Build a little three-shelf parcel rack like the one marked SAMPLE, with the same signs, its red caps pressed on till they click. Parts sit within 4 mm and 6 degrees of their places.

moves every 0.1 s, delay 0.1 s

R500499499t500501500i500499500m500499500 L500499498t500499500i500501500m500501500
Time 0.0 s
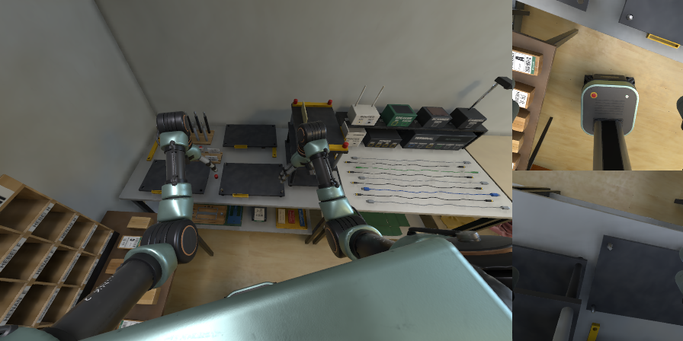C554 R545654359500600500403500476126t500425646i512574647m488574647e563622286 L442641352500600500597500524126t500575645i512426647m488426647e453607277 E486553

R502504493500501499500t500509500i500491500m500491500 L495505493t500491500i500509500m500509500
R505513483501502499500t500512500i500488500m500488500 L488513485t500488500i500512500m500512500
R509524471502503498500t500511500i500489500m500489500 L479524474500500501500t500489500i500511500m500511500
R513533460503505497500t500508499i500490499m500490499 L472532465501501502500t500492500i500511500m500511500
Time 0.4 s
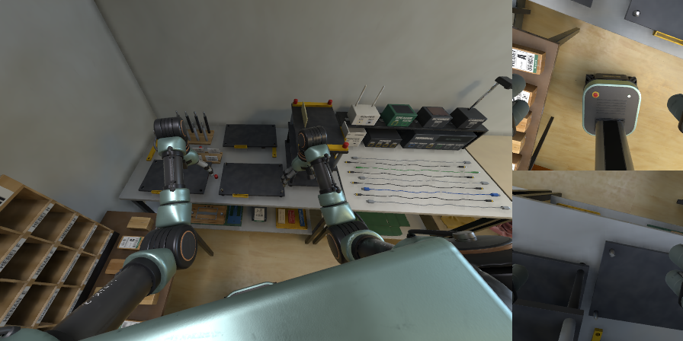C554 R547660353501600501402502478109t500436646i512562647m488562647e565625278 L438646346499600500597501524109t500564646i512438647m488438647e451612271 E486553

R515536453503506496500t500506500i500489500m500489500 L468537458501502503500t500493500i500511500m500511500
R516534449503505496500t500506500i500489500m500489500 L467536454500503503500t500494500i500511500m500511500
R516531447503505497500t500506500i500488500m500488500 L467534452499504504500t500494500i500511500m500511500
R515526446503505497500t500507500i500489500m500489500 L469529451500504504500t500494500i500511500m500511500
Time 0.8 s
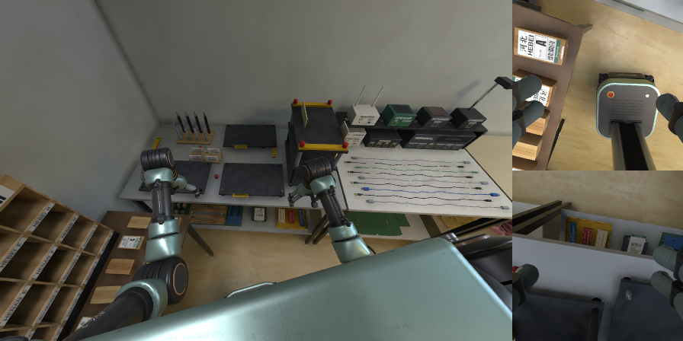C554 R554675333507600505401507486088t500444646i512549647m488549647e573629255 L424661329495600500598505520089t500556646i512450647m488450647e445624254 E486553

R515521443503505497500t500508500i500489500m500489500 L472526447500506505500t500493500i500511500m500511500
R515516441504504498500t500508500i500488500m500488500 L474522444499507506500t500492500i500511500m500511500
R515510440504504498500t500509500i500488500m500488500 L476518441499509506500t500491500i500512500m500512500
R514505437503504498500t500509500i500488500m500488500 L478514437498511507500t500491500i500512500m500512500
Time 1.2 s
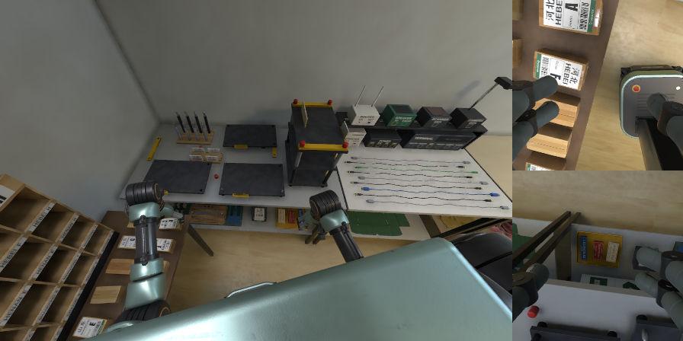C554 R561682309511599510401511493065t500453646i512536647m488536647e580625228 L413671306487599501599512510067t500547646i512463647m488463647e439630230 E486553

R511499446503503499500t500509500i500495500m500495500 L482507437498514507500t500491500i500511500m500511500
R508496458502502500500t500511500i500494500m500494500 L487502437498516506500t500491500i500506500m500506500
R505496475501501500500t500512500 L492498444498516505500t500489500i500504500m500504500
Rt500508500i500499500m500499500 L497495456498514504500t500488500
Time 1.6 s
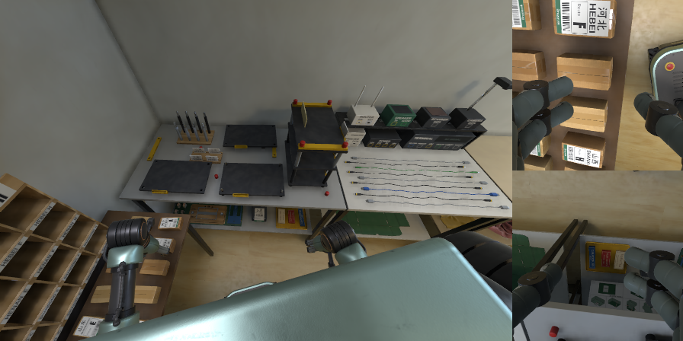C553 R564681292512598513401512497045t500466646i512528647m488528647e586615212 L407673282479598502597521488046t500536646i512473647m488473647e432628203 E486553

R500500499t500511497i500489497m500489497 L499496473498509502500t500494499i500506499m500506499
Rt500504500i500499500m500499500 L500498489499504501500t500483495i500514496m500514496
Rt500511497i500491498m500491498 Lt500498500i500499500m500499500
Rt500499501i500504501m500504501
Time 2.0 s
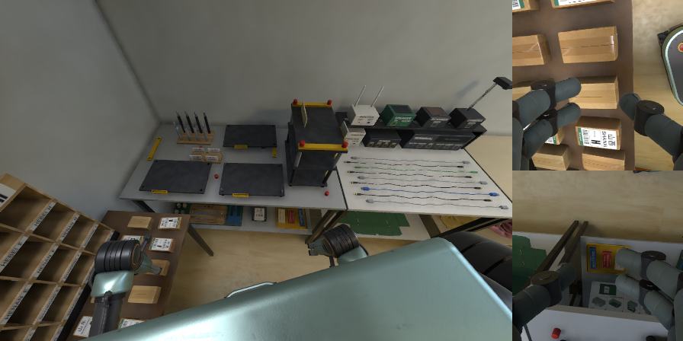C553 R564681292512598513401512497031t500475645i512523646m488523646e586615211 L407672274477597503595523480023t500522644i512482645m488482645e429625194 E486553

Lt500505502
Ri500505501m500505501
Li500499500m500499500
hold
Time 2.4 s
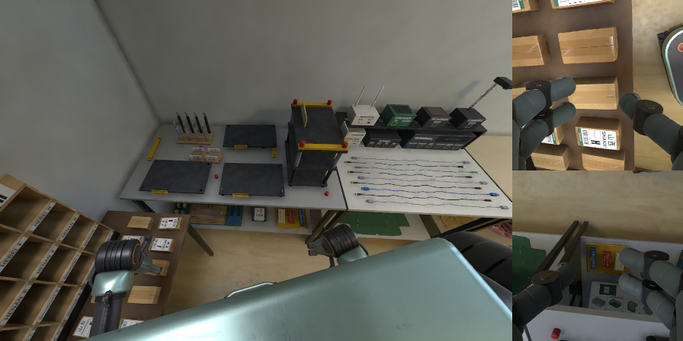C553 R564681292512598513401512497036t500473645i512526647m488526647e586615211 L407672274477597503595523480035t500527646i512474647m488474647e429625195 E486553

hold
L489495505498504501500
L477490510495509502500
L462485516493514503500
L454482519491518503500
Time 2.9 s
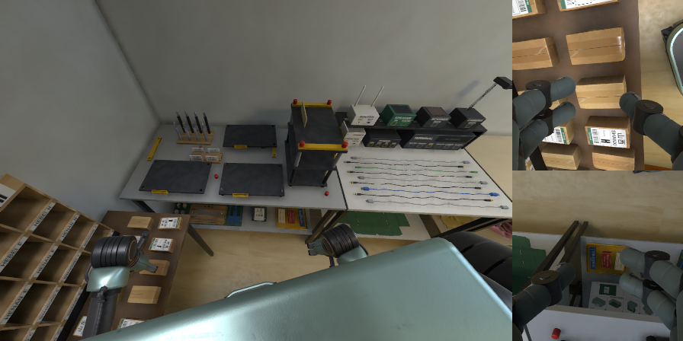C553 R564681292512599513401512497036t500473645i512526647m488526647e585615211 L400669277475597500593524471035t500527646i512474647m488474647e418624200 E486553

L450480521490519504500
L452480521491519504500
L463484516493515503500
L476488510496510502500
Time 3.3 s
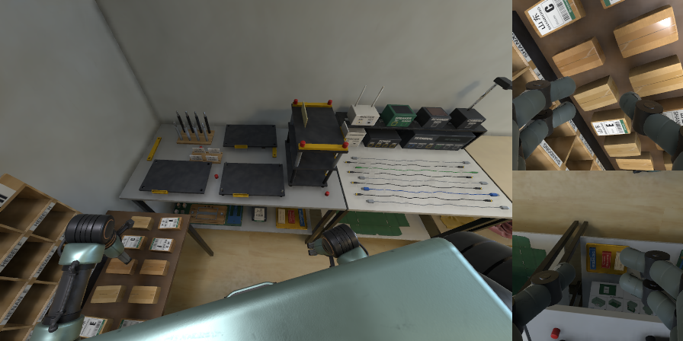C553 R565681292512598512401512497036t500473645i512526647m488526647e586615210 L381662285470595495580522444035t500527646i512474647m488474647e402619211 E486553

L489493504498505501500
hold
L501499499500500501500
hold
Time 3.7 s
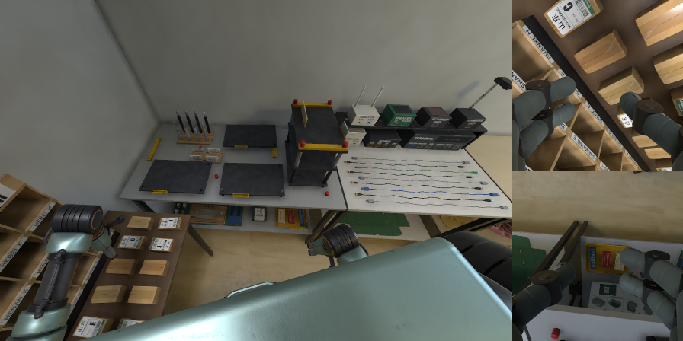C553 R564681292512598512401512497036t500473645i512526647m488526647e586615211 L376659287469595494576521438035t500527646i512474647m488474647e400618213 E486553

hold
hold
hold
hold
L501499498
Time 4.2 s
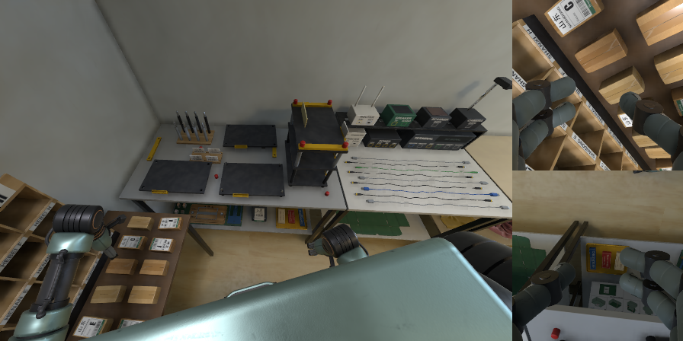C553 R564681292512599512401512497036t500473645i512526647m488526647e586615211 L376659287468595494576522439035t500527646i512474647m488474647e400618213 E486553

hold
L501499499
hold
hold
B501501498
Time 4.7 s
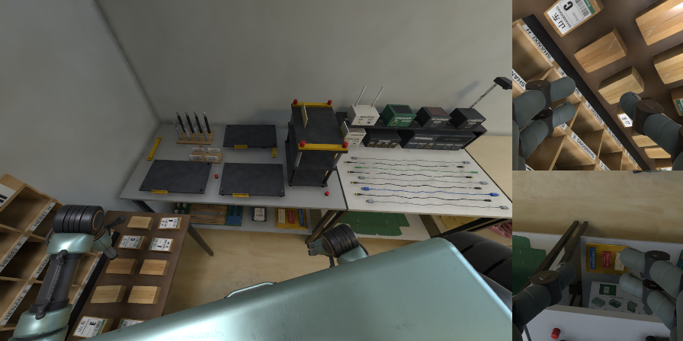C553 R564681292512599512401512497036t500473645i512526647m488526647e586615211 L376659287468595494576522439035t500527646i512474647m488474647e400618213 E486553

B503504491
B506507482
B510511472
B514516462
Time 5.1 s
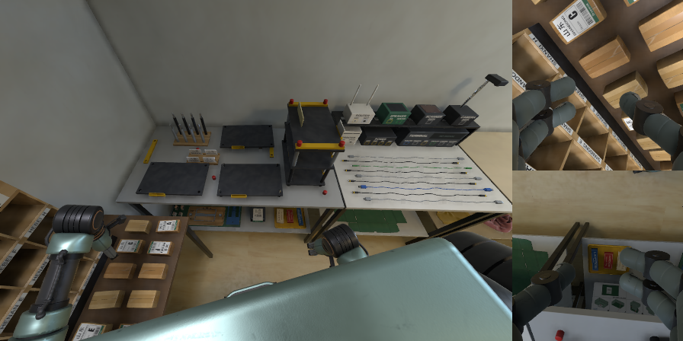C553 R564681292512599513401512497036t500473645i512526647m488526647e585615211 L376659287468595494576522439035t500527646i512474647m488474647e399618213 E486553

B517520453
B520522445
B523524437
B525527430
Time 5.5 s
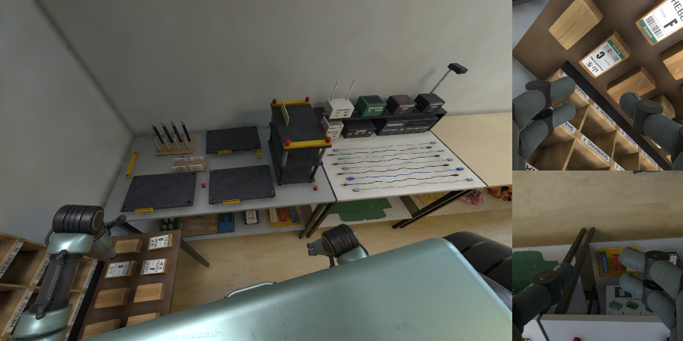C553 R564681292512598513401512497036t500473645i512526647m488526647e586615211 L376659287468595494576522439035t500527646i512474647m488474647e400618213 E486553

B527529426
B528530423
B529531420
B530532418
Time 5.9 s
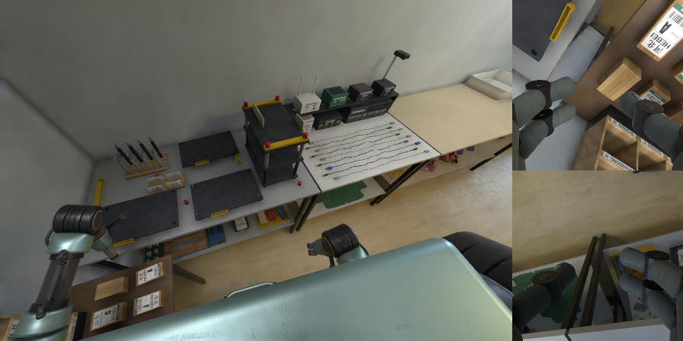C553 R564681292512598513401512497036t500473645i512526647m488526647e586615211 L376659287468595494576522439035t500527646i512474647m488474647e400618213 E486553

B531532417
B531531418
B529531420
B529531420
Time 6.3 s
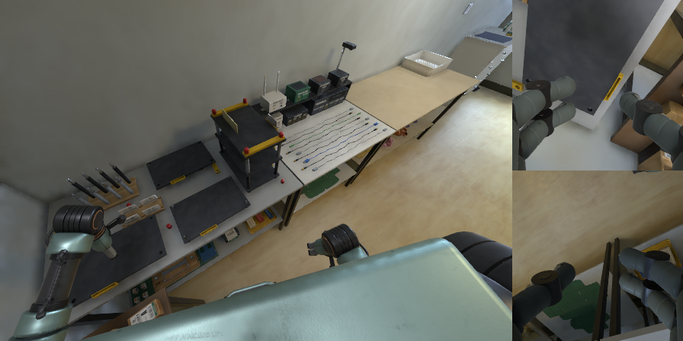C553 R565681292512598513401512497036t500473645i512526647m488526647e586615211 L376660287468595494576522439035t500527646i512474647m488474647e401618213 E486553

B527529425
B525526432
B522524439
B520521446
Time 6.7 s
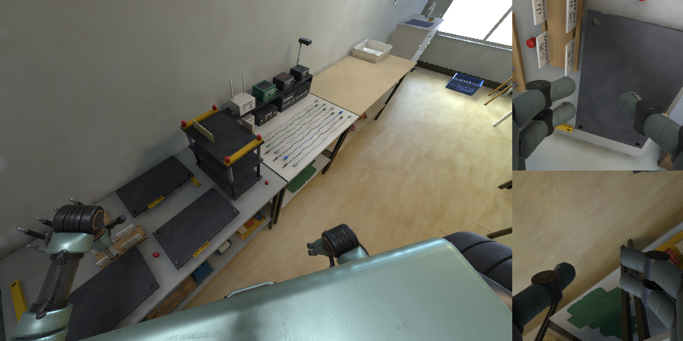C553 R565681292512598513401512497036t500473645i512526647m488526647e587615210 L376660287468595494576522439035t500527646i512474647m488474647e401618213 E486553

B516518454
B513515462
B510512471
B506508482
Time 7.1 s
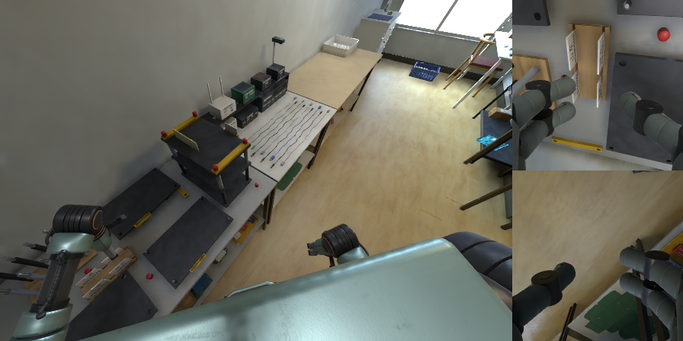C554 R565681291512598512401512497036t500473645i512526647m488526647e586615210 L376660287468595494576522439035t500527646i512474647m488474647e401618212 E486553

B503503492
hold
hold
hold
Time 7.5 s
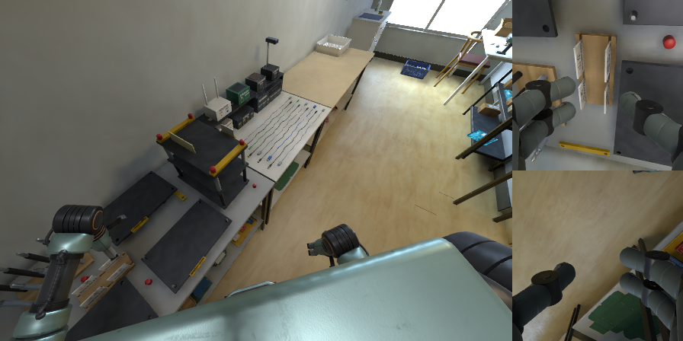C553 R564681292512598513401512497036t500473645i512526647m488526647e586615210 L376659287468595494576522439035t500527646i512474647m488474647e400618212 E486553

hold
hold
hold
R500502499e500503500 L500502499e500503500
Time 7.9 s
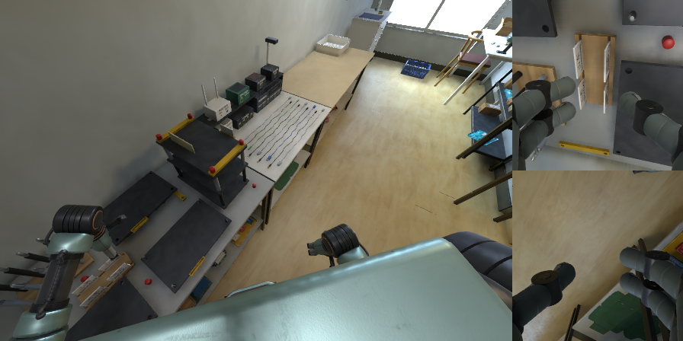C553 R564681292512598512401512497036t500473645i512526647m488526647e586615211 L376659287468595494576522439035t500527646i512474647m488474647e400618212 E486553

R501508499e500509500 L501508499e500509500
R501516499e500516500 L501515499e500516500
R501521500e500521500 L501520499e501521500
R500526500e498522500 L501525500e502523500
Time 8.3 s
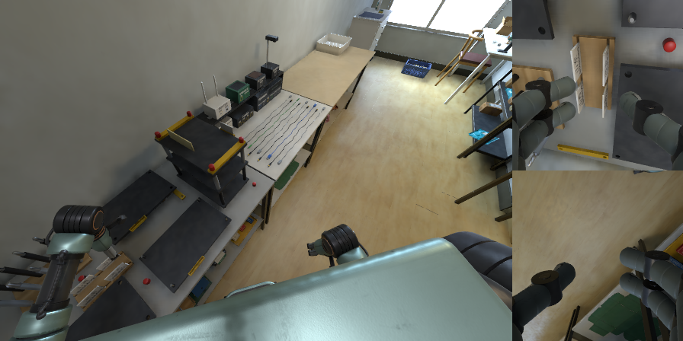C553 R564682292512599512401512497036t500473645i512526647m488526647e585615211 L376660287468595494576522439035t500527646i512474647m488474647e400618213 E486553

R500526500e498523500 L500526500e503524500
R501522499e500521500 L500522500e501522500
R501520499e501521500 L500520499e500521500
R501520499e500521500 L501520499e500521500
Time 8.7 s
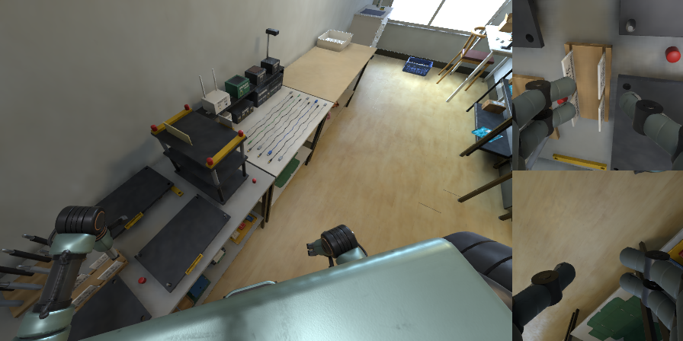C553 R565683292512598513401512497036t500473645i512526647m488526647e585615210 L376661287468595494576522439035t500527646i512474647m488474647e401619212 E486553

R500521499e500522500 L501520499e500521500
R500521499e500521500 L501520499e500521500
R501521499e500522500 L500521499e500522500
R501520500e501521500 L500520500e500521500
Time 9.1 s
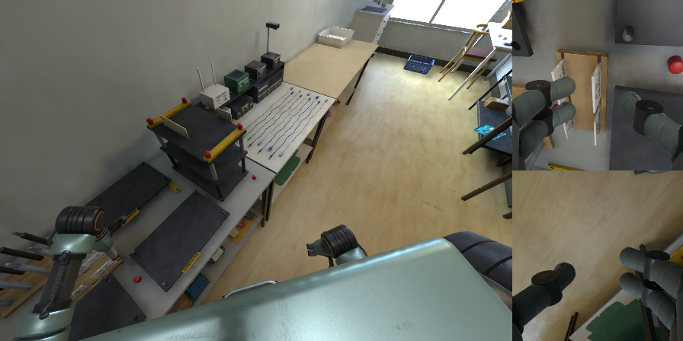C553 R564683292512599512401512497036t500473645i512526647m488526647e585615210 L376661287468595494576522439035t500527646i512474647m488474647e401619212 E486553

R501519500e500521500 L500518500e499520500
R500521500e500521500 L501520500e500521500
R500520499e500522500 L501519499e499521500
R500514499e503520500 L501514499e497519500
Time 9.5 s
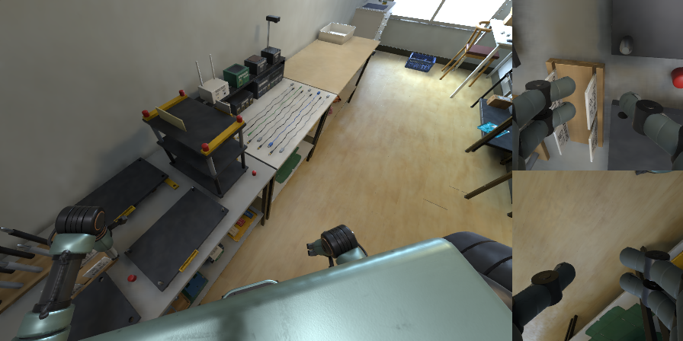C553 R564683292512599513401512497036t500473645i512526647m488526647e585615211 L376661287468595494576522439035t500527646i512474647m488474647e401619212 E486553

R501507499e503513500 L500507499e497512500
hold
hold
hold
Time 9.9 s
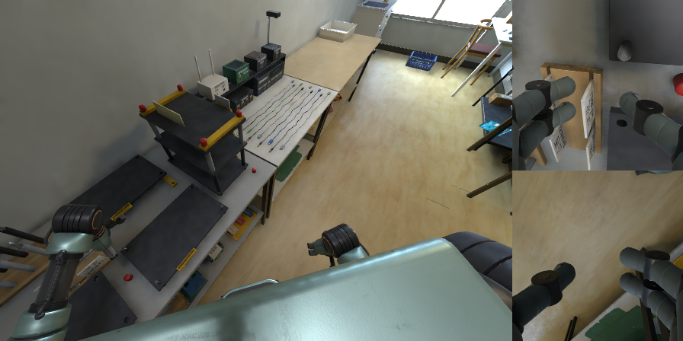C553 R565681292512598512401512497036t500473645i512526647m488526647e586615211 L376659287468595494576522439035t500527646i512474647m488474647e400618213 E486553

hold
R500500500
E509499
E533498
E567496
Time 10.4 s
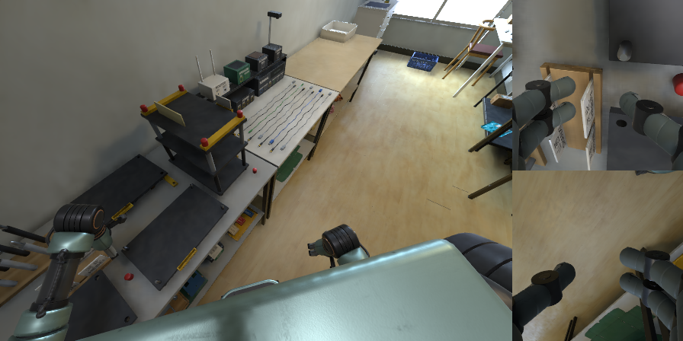C553 R567681289512598512401512501036t500473645i512526647m488526647e585615208 L378659291468595495574522436035t500527646i512474647m488474647e400618216 E488553

E601495
E626493
E638492
E634492
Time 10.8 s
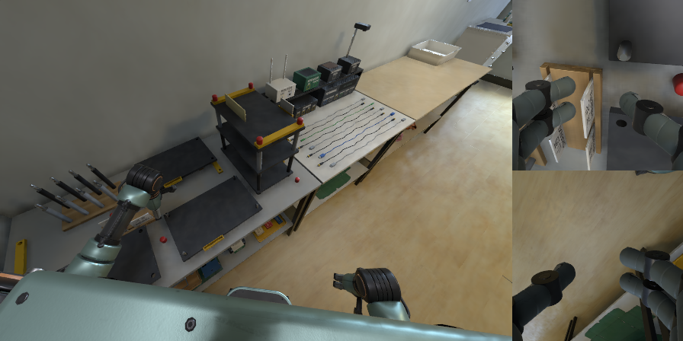C552 R586682253516599505412512546036t500473645i512526647m488526647e565616172 L419660340469595510537522410035t500527646i512474647m488474647e404619264 E515551

E614494
E582496
hold
hold
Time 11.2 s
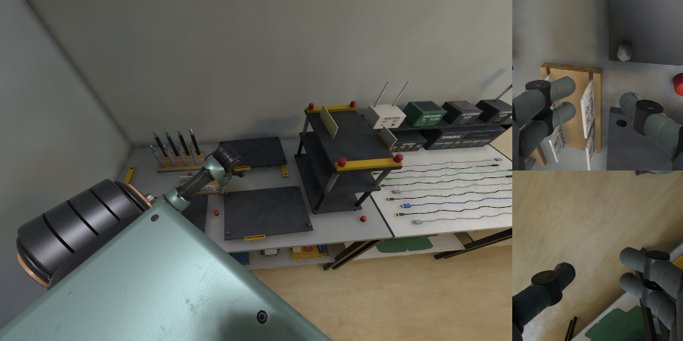C551 R588682218517598498437512577036t500473645i512526647m488526647e537616151 L469660364476595522498522402035t500527646i512474647m488474647e425619299 E539550

hold
hold
hold
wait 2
L497495510499504501500
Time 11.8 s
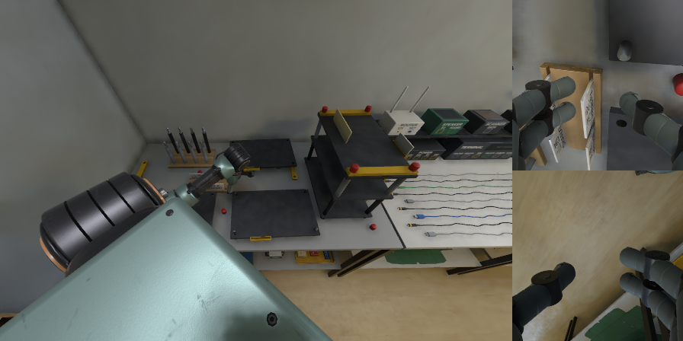C551 R588682216517598498439512578036t500473645i512526647m488526647e535616150 L472660365476595522496522403035t500527646i512474647m488474647e427619301 E540550

L493490523498508503500
L487484538498513505500
L483481547497516506500
L480479553496518506500
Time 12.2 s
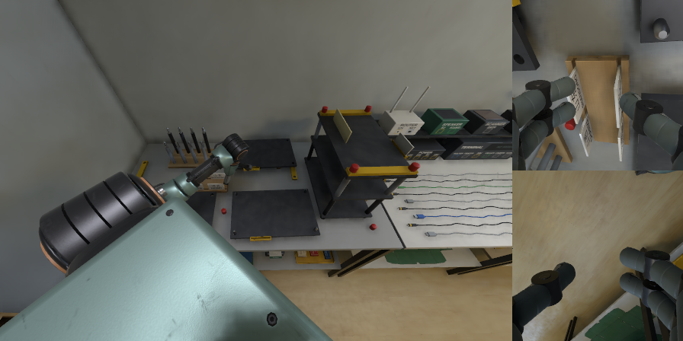C551 R588682216517599498439512578036t500473645i512526647m488526647e535616150 L467655379474594523478518404035t500527646i512474647m488474647e426613311 E540550

L479477554496519505500
L477476552497519504500
L476475550497519503500
L473473550497520503500
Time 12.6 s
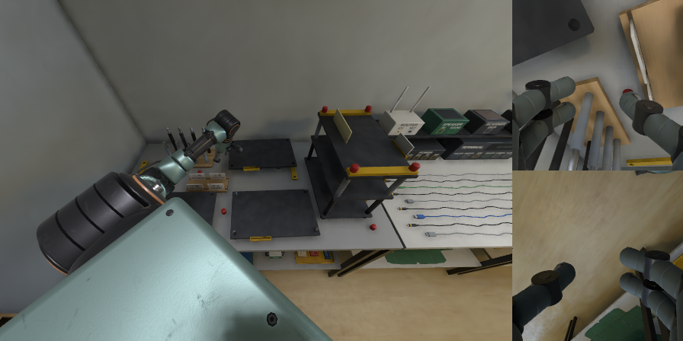C551 R588682216517599498439512578036t500473645i512526647m488526647e535616150 L458646401475594524452510413035t500527646i512474647m488474647e426603324 E540550

L472473549498520502500
L470475547499519501500
L467475546499520501500
L464480542500520501500
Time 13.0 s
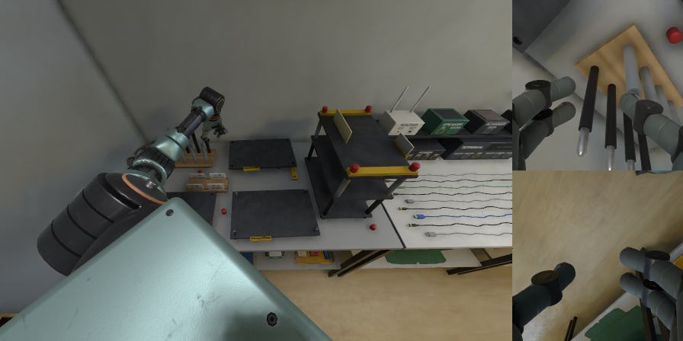C551 R588682216517598498439512578036t500473645i512526647m488526647e535616150 L445635422481594527429506430035t500527646i512474647m488474647e428593333 E540550

L463486537501519501500
L469492527501515501500
L479497517501510501500
L490499507
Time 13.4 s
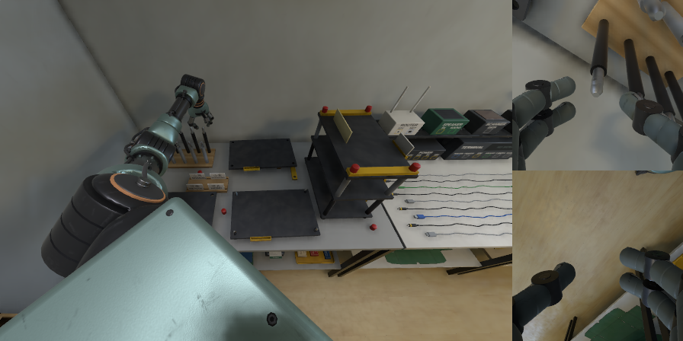C551 R588682216517598498439512578036t500473645i512526647m488526647e535616150 L432632435487594531416505447035t500527646i512474647m488474647e430586338 E540550

L497498501
hold
hold
hold
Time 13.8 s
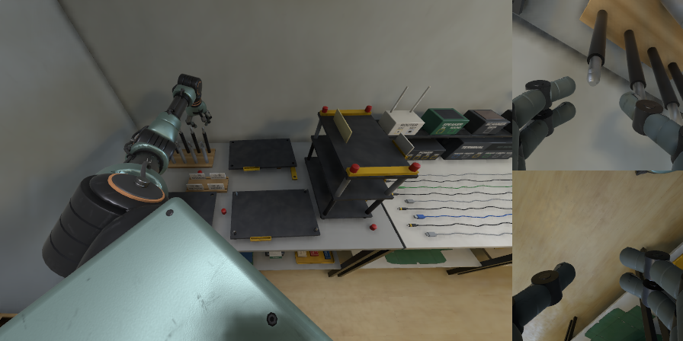C551 R588682216517598498439512578036t500473645i512526647m488526647e535616150 L431632435486594532415505447035t500527646i512474647m488474647e430585338 E540550

hold
hold
L501498499
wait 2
L500498498
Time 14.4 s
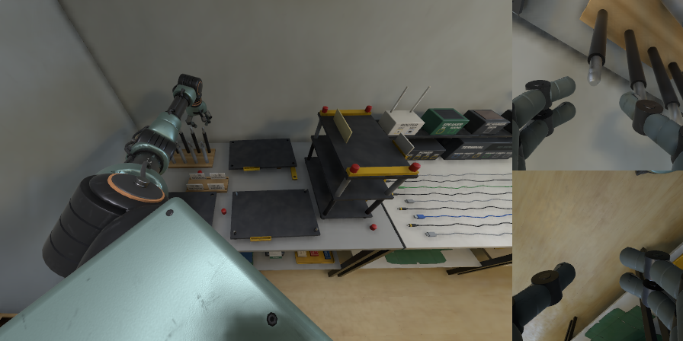C551 R588682216517598498439512578036t500473645i512526647m488526647e535616150 L432632435486594532415505447035t500527646i512474647m488474647e430585338 E540550

hold
L501504498
L502516498
L502526499
L501531499501501500500
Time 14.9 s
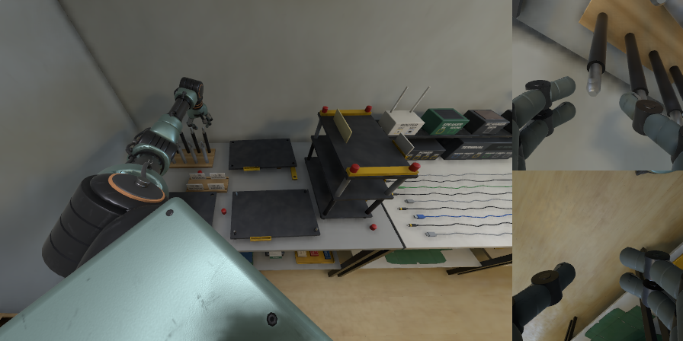C551 R588682216517598498439512578036t500473645i512526647m488526647e535616150 L432638435486594531415505447035t500527646i512474647m488474647e431587338 E540550

L501528499
L500525498
L500518498
L500508499
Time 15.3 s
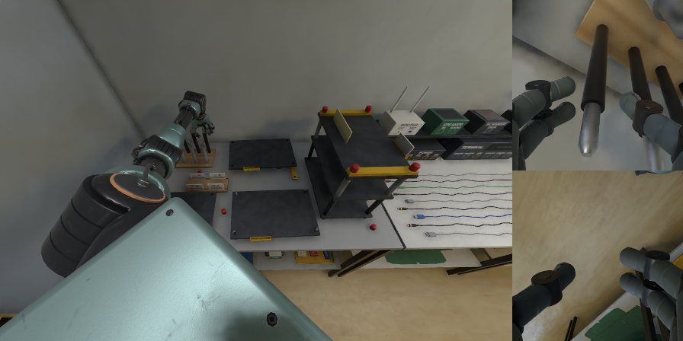C551 R588682216517598498439512578036t500473645i512526647m488526647e535616150 L432649435487594532415506448035t500527646i512474647m488474647e434591337 E540550

hold
hold
L500498498t500491500i500509500m500509500
Lt500488500i500512500m500512500
Lt500491500i500508500m500508500
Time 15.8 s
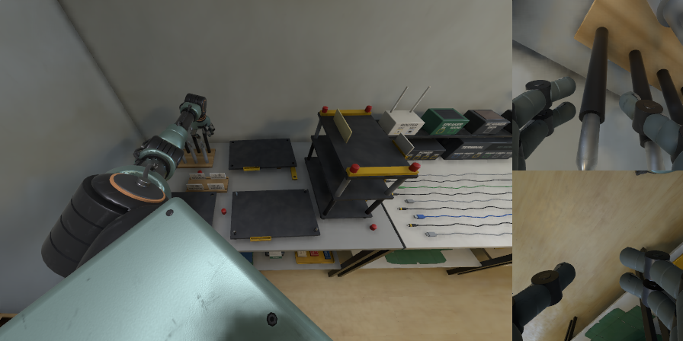C551 R588682216517598498439512578036t500473645i512526647m488526647e535616150 L432650435487594532415506448028t500523646i512478647m488478647e434591337 E540550

Lt500489496i500509497m500509497
Lt500497500i500503500m500503500
Lt500491497i500507498m500507498
Lt500482492i500515495m500513495
